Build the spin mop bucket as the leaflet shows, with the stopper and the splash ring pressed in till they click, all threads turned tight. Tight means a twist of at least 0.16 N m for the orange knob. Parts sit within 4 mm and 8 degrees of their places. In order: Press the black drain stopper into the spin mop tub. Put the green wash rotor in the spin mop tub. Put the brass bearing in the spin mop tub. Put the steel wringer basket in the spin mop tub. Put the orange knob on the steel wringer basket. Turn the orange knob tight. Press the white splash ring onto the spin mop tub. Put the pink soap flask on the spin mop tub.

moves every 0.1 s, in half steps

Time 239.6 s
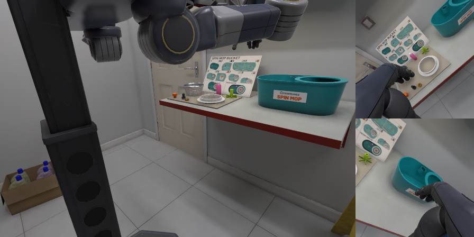C521 R569506463500600500581500559096t515488623i521606624m504606625r487607622l472604602e562490378 L480493499500600500419500441096t515512623i521394624m504394625r488393622l472396602e396485501

R499498496 L499498496
hold
Li501500500r500511501l500502501
Li502500500m501500500r500542494l502524507
Li502500500m502500500r502563467l506554496
Lr503550448l507561468
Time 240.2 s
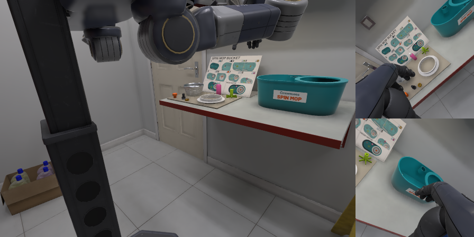C521 R568506463500600500581500559096t515488623i521606624m504606625r487607622l472604602e562490378 L480493499500600500419499441096t515512623i523395624m505394625r488450602l476439605e396485501

Ll505538455
Ll501511465
Ll500500486
Lr500499495l500499494
hold
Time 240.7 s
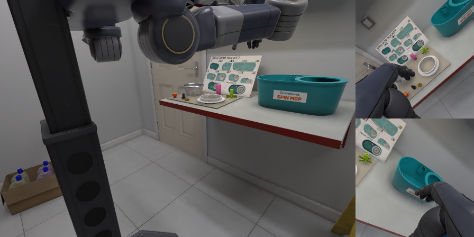C521 R568506463500600500581500559096t515488623i521606624m504606625r487607622l472604602e562490378 L480493499500600500419499441096t515512623i523394624m506394625r490460568l479462561e396485501

Ri501500500r500489501l500498501 Lr500500498
Ri502500500m501500500r500458494l502476507 Lr500500499l500499499
Ri502500500m502500500r502437467l506446496
Rm502500500r503450448l507440468
Rl505462455
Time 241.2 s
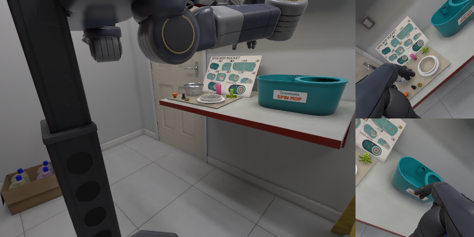C521 R568506463500600500581500559096t515488623i523605624m506606625r490540580l478541586e562490378 L480493498500600500419499441096t515512623i523394624m506394625r490460566l478461559e396485501

Rl501489465
Rl500500486
Rr500501495l500501494
R489500482
R474500459
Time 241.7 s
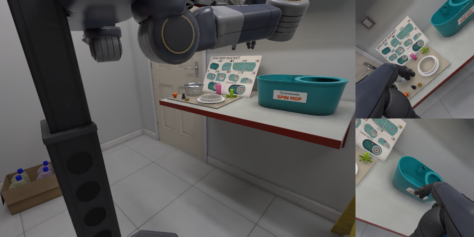C521 R567506461500600500581500559096t515488623i523606624m506606625r490540567l478539560e562490378 L480493499500600499419499441096t515512623i523394624m506394625r490460566l478461559e396485501

R466498448
R470498450
R479500466
hold
hold
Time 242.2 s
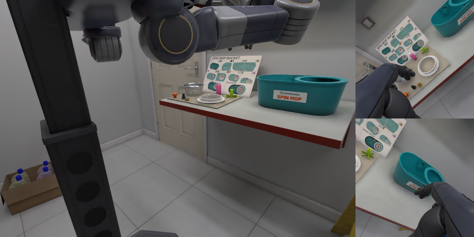C521 R562506453500600500581500559096t515488623i523606624m506606625r490540566l479539560e564492372 L480493498500600500419500441096t515512623i523394624m506394625r490460566l478461559e396485501

hold
hold
hold
R499498494
R499496494
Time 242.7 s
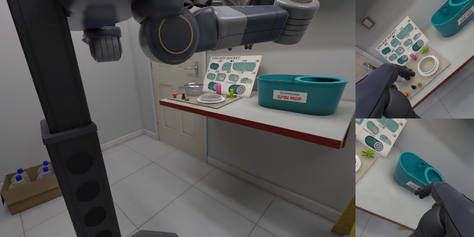C521 R561506453500600500581500559096t515488623i523606624m506606625r490540566l479539560e564492372 L480493498500600500419499441096t515512623i523394624m506394625r490460566l478461559e396485501

R499496494
R499498496
hold
hold
R499496496e501492496 L500496498
R499486496e501482496 L500484498e502486500
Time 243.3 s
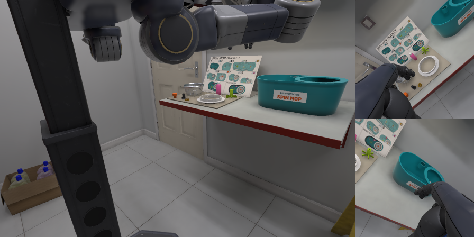C521 R561505453500600500581500559096t515488623i523606624m506606625r490540566l479539560e564491372 L480492499500600499419499441096t515512623i523394624m506394625r490460566l478461559e396485501

R499470496e500472500 L499470496e502472500
R498456498e500462502 L499456496e504460501
R498452498e499458504 L499452496e506456503
R499454496e500458502 L499454496e504456503
R501456496e500458500 L499454496e502456500
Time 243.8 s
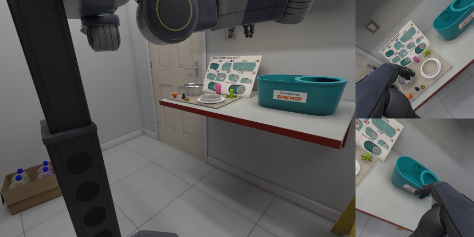C521 R561494453500600500581500559096t515488623i523606624m506606625r490540566l479539560e564481372 L480481499500600500419499441096t515512623i523394624m506394625r490460566l478461559e396474501

R501462496e500462500 L499460496e502462500
R500462498e500464500 L500464498e502464500
R498462498e500464502 L500464498e502464502
R498458498e500462500 L499458496e502460502
R499460496e500460500 L499458496e502458500
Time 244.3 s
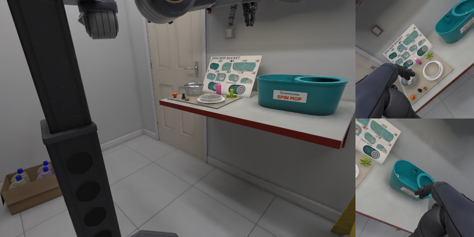C521 R561483453500600500581500559096t515488623i523606624m506606625r490540566l479539560e564470372 L480470499500600500419499441096t515512623i523394624m506394625r490460566l478461559e396464501

R499462496e500462500 L499460496e502462500
R499468496e500470500 L499468496e500468502
R501482496e502478498 L499482496e498478502
hold
hold
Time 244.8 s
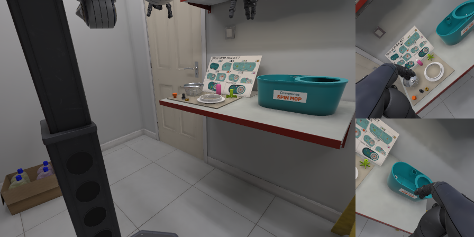C521 R562478453500600500581500559096t515488623i523606624m506606625r490540566l479539560e564463371 L480465498500600500419500441096t515512623i523394624m506394625r490460566l478461559e396457501

R498498498 L500498498
hold
hold
Le517510509
Le535532522
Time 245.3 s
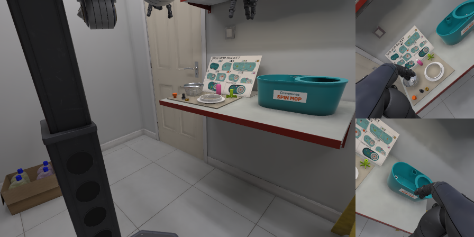C521 R561478453500600500581500559096t515488623i523606624m506606625r490540566l479539560e564463372 L480465499500600500419499441096t515512623i523394624m506394625r490460566l478461559e397458502

Le550544529
Le556544528
Le545534520
hold
hold
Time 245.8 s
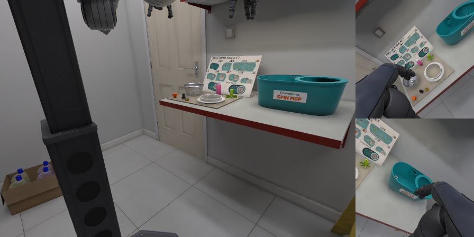C521 R562478453500600500581500559096t515488623i523606624m506606625r490540566l479539560e564463372 L480465499500600499419500441096t515512623i523394624m506394625r490460566l478461559e407467507

hold
B502501501
B507505504
B515511507
B524517511
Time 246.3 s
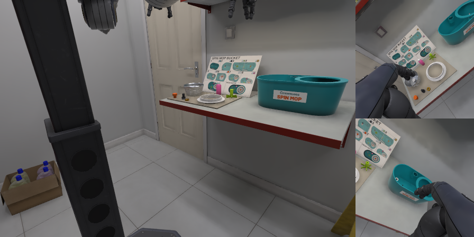C521 R562477458500600500580500560096t515488623i523606624m506606625r490540566l478539560e566463377 L480464502500600500420500440096t515512623i523394624m506394625r490460566l478461559e407467510

B532522515
B538527518
B543531520
B547535523
B550537525
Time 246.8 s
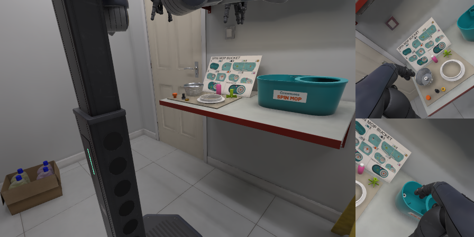C521 R564478495500600500575500566096t515488623i523606624m506606625r490540566l479539560e573463410 L479465533500600500425499434096t515512623i523394624m506394625r490460566l478461559e406467532

B551538525
B552538525
B552538525
B551537525
B548535523
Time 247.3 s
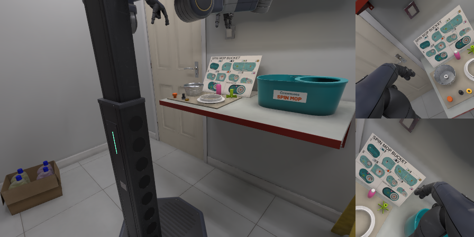C521 R563478540500600500568500573096t515488623i523606624m506606625r490540566l479539560e580463456 L474465570500600499431499427096t515512623i523394624m506394625r490460566l478461559e401467562

B543531521
B537527519
B531523516
B525518512
B518512508
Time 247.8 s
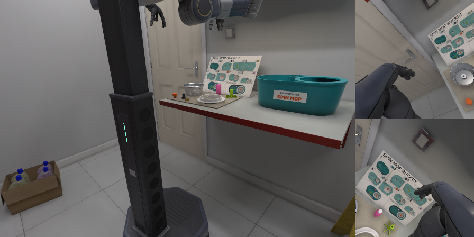C521 R559478568500600499564500577096t515488623i523606624m506606625r490540566l479539560e582463487 L469465592500600499436499423096t515512623i523394624m506394625r490460566l478461559e397466581

B509506504
hold
hold
hold
hold
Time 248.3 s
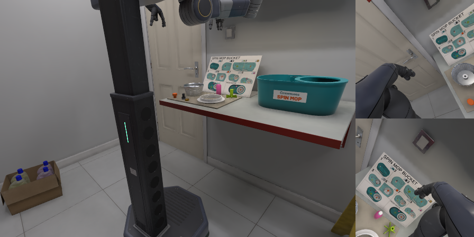C521 R559477568500600500564500577096t515488623i523606624m506606625r490540566l478539560e582463491 L469464592500600500436500423096t515512623i523394624m506394625r490460566l478461559e396466583

hold
hold
hold
hold
hold
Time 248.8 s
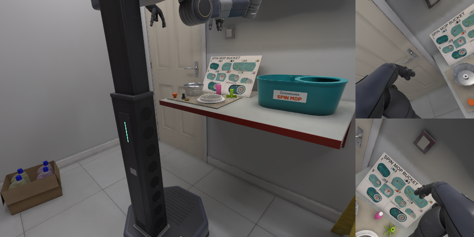C521 R559478569500600500564500577096t515488623i523606624m506606625r490540566l479539560e582463491 L469465593500600499436499423096t515512623i523394624m506394625r490460566l478461559e396467583

hold
R478524498t500508501i500489501m500492500
R453552500502500502500t500512501i500485501m500488500
R437568499504500503500t500512501i501487500m500488500
R431574498504500503500t500512500i501489500m500488500
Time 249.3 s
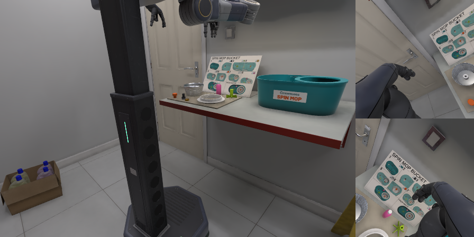C521 R549489569499600501564500577077t515500624i524590625m506594625r490540566l478539560e581469494 L469465593500600499436499423096t515512623i523394624m506394625r490460566l478461559e396467583

R427576498504500503500t500513500i500488500m500488500e486538520
R429576498501500504500t500512500i500489500m500488500
R429576498501500504500t500510500i500495500m500490500
R429578498504500503500t500504500i500497500m500495500
R429578498504500503500t500503500m500497500e471540526
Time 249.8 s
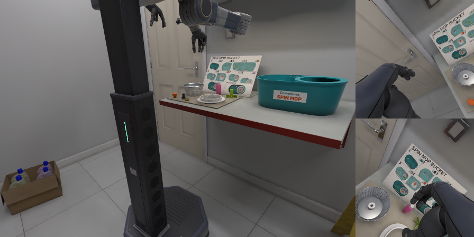C521 R529511570496600504564500577049t515515624i524578625m506579625r490540566l478539560e575480501 L469465593500600500436499423096t515512623i523394624m506394625r490460566l478461559e396467583

R429578498504500503500i500497500e469538525
R431580498504500503500t500509499i500494499m500494499r500500498l501501498e468542523
R436582497503500505500t500503500i500498500m500498500r500500499l500500499e466546519
R444586497t500499500i500502500m500501500e469546513
R452592498504500503500r500500501l500500501e470548507
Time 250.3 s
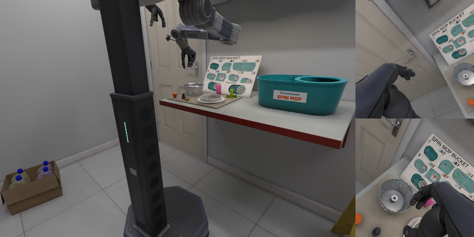C521 R511534570493600506564500577043t515518624i524576625m506576625r490540565l478539559e566492506 L469465593500600500436499423096t515512623i523394624m506394625r490460566l478461559e396467583

R460596497503500505500e474548500
R468598497503500505500e479548494
R478596496504500503500e481546491
R486590498504500503500e486542487
R494572497e490532486
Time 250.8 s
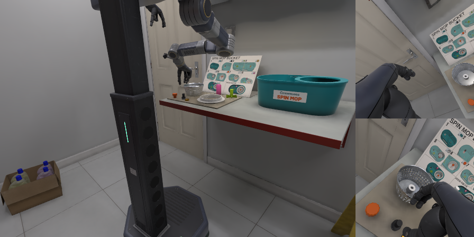C521 R504560571490599508564500577046t515517624i524577625m506577625r490540566l479539560e560504505 L469465593500600499436499423096t515512623i523394624m506394625r490460566l478461559e396467583

R499552496502500502500e494522489
R501526496
R502506498
hold
R500498498
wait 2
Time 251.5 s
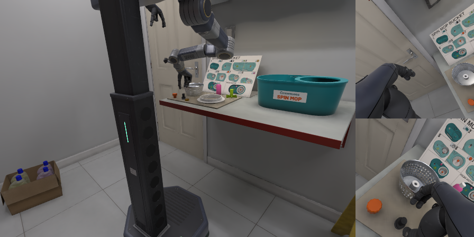C521 R504565571489599509564500577046t515517624i524577625m506577625r490540566l479539560e559507503 L469465593500600499436499423096t515512623i523394624m506394625r490460566l478461559e396467583

hold
R500498498
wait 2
R502522498t500505500i500496500m500496500
R504546501i500495500m500495500
R502554498t500505500i500495500m500495500
R500548498t500504500i500495500m500495500e488514498
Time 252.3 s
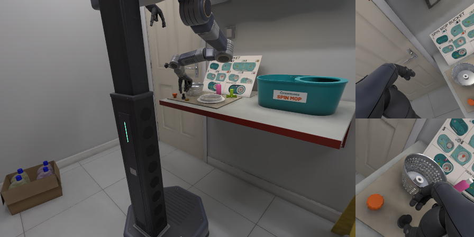C521 R505574571489599509564500577035t515522624i524572625m506572625r490540566l479539560e558511502 L469465593500600499436499423096t515512623i523394624m506394625r490460566l478461559e396467583

R500540498t500504500i500496500m500495500e490510500
R500530498t500504500i500496500m500495500e492510499
R499516496t500504500i500496500m500495500e494506499
R501504496t500504500i500496500m500495500
Rt500504500i500495500m500495500
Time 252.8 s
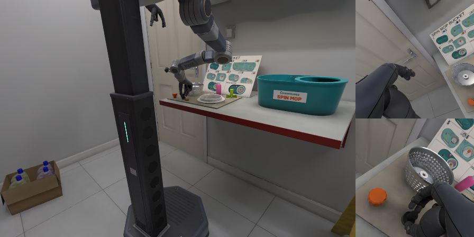C521 R505580571489599509564500577022t515528624i524565625m506564625r490540566l479539560e556512502 L469465593500600500436499423096t515512623i523394624m506394625r490460566l478461559e396466583

Rt500504500i500495500m500495500
Rt500504500i500495500m500495500
Rt500504500i500495500m500495500
Rt500505500i500495500m500495500
Rt500499500i500495500m500495500
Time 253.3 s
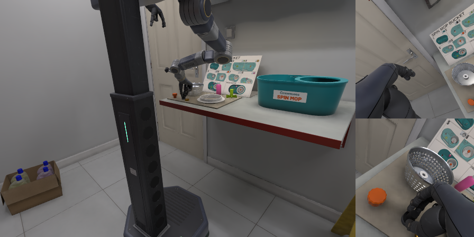C521 R505580571489599509564500577011t515532625i524558626m506557626r490540566l479539560e556512502 L469465593500600500436499423096t515512623i523394624m506394625r490460566l478461559e396467583

Rt500502500i500499500m500499500
Rt500508498i499498499m500498499r500500499l500500499
Rt501515495i499497498m500497497r500500497l500500497
Rt501517494i498494497m500494496l501500497
Rt501515495i499493497r500500497
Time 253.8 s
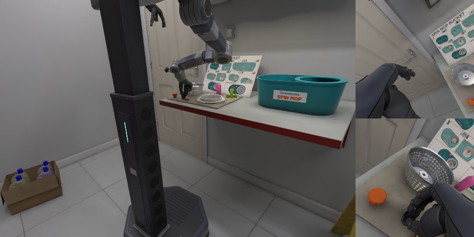C521 R505580571489599509564500577009t515534624i524558625m506557625r490540563l479539557e556512502 L469465593500600499436499423096t515512623i523394624m506394625r490460566l478461559e396467583

Ri498492497m500492497r500500497l501501498
R500494498r500500497l501500498
R503466496500502500500r500500497l500500498
R509434495r500500497l500500498
R522414490500504500500e530468501
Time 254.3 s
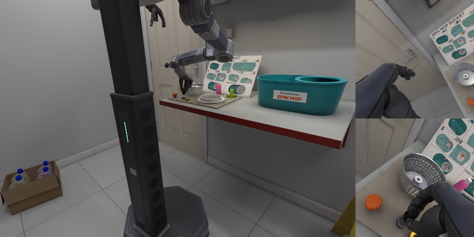C521 R506571571489599509565500576009t515534624i523558625m507557625r491540559l479540554e558511502 L469465593500600499436499423096t515512623i523394624m506394625r490460566l478461559e396467583

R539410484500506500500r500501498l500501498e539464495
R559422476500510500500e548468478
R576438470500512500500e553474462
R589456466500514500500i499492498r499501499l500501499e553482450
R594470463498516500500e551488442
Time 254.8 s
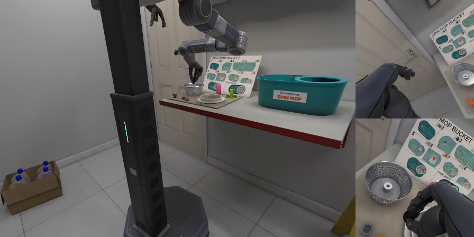C521 R525553564490599510573500569009t515534624i524558625m507557625r490541557l478541552e572503494 L469465593500600499436499423096t515512623i523394624m506394625r490460566l478461559e396467583

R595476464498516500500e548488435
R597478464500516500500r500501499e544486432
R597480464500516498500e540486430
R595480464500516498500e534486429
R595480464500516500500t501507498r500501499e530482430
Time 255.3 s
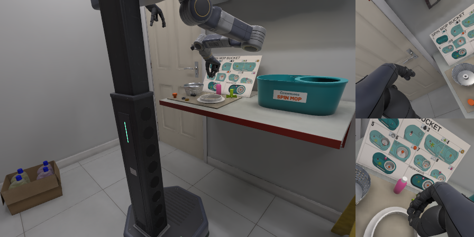C521 R552548555492599512582500557000t515543621i523552624m506551623r490542556l478541551e583499475 L469465593500600499436499423096t515512623i523394624m506394625r490460566l478461559e396467583

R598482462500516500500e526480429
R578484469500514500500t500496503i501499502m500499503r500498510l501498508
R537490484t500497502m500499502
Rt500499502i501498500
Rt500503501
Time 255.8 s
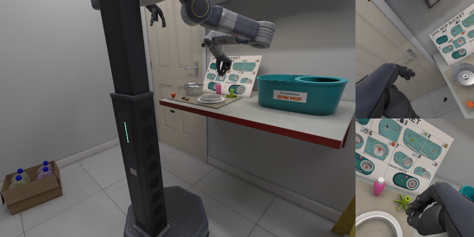C521 R565545550493599512586500550000t515540624i524551625m506551625r490540566l479539559e587497463 L469465593500600500436499423096t515512623i523394624m506394625r490460566l478461559e396467583

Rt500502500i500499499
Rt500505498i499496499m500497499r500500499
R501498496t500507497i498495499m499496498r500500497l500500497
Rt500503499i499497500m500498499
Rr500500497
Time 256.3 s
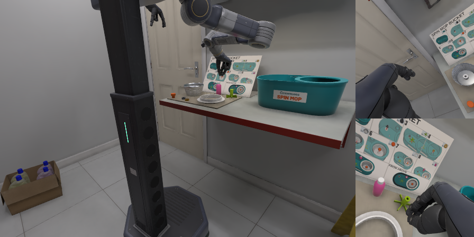C521 R565545550493599512586500550000t515541624i524550626m506550625r490540563l479539557e587497463 L469465593500600500436499423096t515512623i523394624m506394625r490460566l478461559e396467583

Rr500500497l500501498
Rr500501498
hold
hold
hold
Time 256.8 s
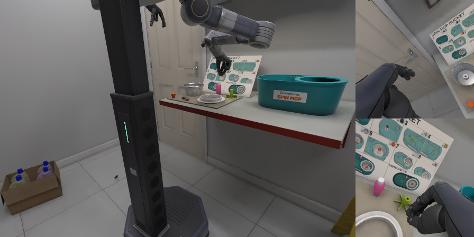C521 R565545550493599512586500550000t515541624i524550626m507550625r490541561l478540555e587497463 L469465593500600500436499423096t515512623i523394624m506394625r490460566l478461559e396467583

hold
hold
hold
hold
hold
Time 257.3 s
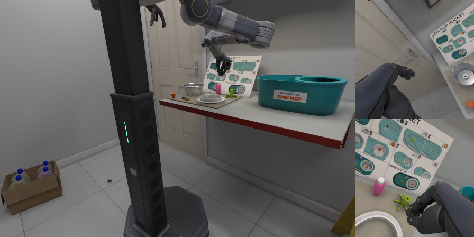C521 R565545550493599512586500550000t515541624i524550626m507550625r490541561l478540555e587497463 L469465593500600500436499423096t515512623i523394624m506394625r490460566l478461559e396467583

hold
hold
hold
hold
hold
